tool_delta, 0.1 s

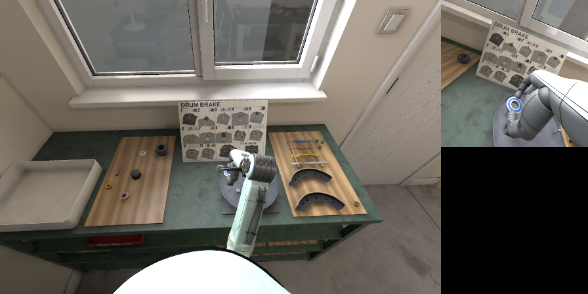R 35 629 426, -27 96 2, 7 0 100, 19, tips 23 30 129, 24 83 131, 8 54 76, -13 52 67. Base. Head -14 48. Camera 778, 0 74 67, 100 0 0

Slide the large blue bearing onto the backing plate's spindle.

R447517479497498512485t503531485i505470483m500500500r500500500 B500500500
